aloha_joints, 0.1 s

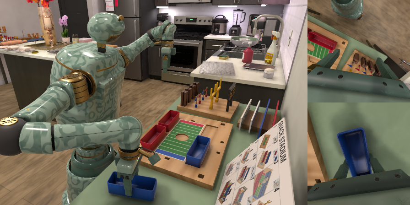R joints 107 91 -101 126 -126 101 5, 383 -414 38, 0 0 -100, -2 -100 0, 57. L joints 142 60 -97 124 164 -125 110, 391 248 252, 0 0 -100, 0 100 0, 110. Torso joints 208. Base. Camera 564 -907 566, -19 89 -41, 98 21 0
[2.486, 1.039, -1.696, 2.171, 2.868, -2.177, 1.924, 1.00, 1.876, 1.592, -1.761, 2.198, -2.196, 1.758, 0.088, 0.52, 0.208, 0.000, 0.000, 0.000]

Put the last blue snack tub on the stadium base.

[2.486, 1.039, -1.696, 2.171, 2.867, -2.177, 1.923, 1.00, 1.921, 1.588, -1.683, 2.208, -2.188, 1.896, 0.049, 0.50, 0.208, 0.000, 0.000, 0.000]
